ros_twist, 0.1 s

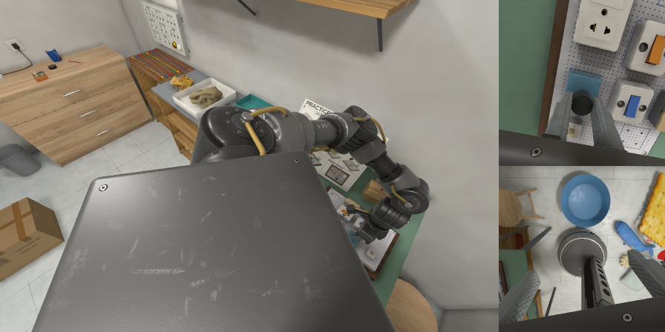R 310 -400 545, 0 0 -100, -64 -76 0, 110. L 509 231 95, -1 0 -100, 82 57 -1, 24. Base. Head 80 52. Camera 63 73 823, 11 60 -79, 98 -17 0

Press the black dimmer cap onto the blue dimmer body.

right_twist: {linear: {x: 0.000, y: 0.000, z: 0.000}, angular: {x: 0.00, y: 0.00, z: 0.00}}
right_gripper: {position: 0.110}
left_twist: {linear: {x: -0.001, y: -0.004, z: -0.028}, angular: {x: 0.00, y: 0.00, z: 0.00}}
left_gripper: {position: 0.000}
cmd_vel: {linear: {x: 0.000, y: 0.000}, angular: {z: 0.00}}
head: {pan: 0.00, tilt: 0.00}
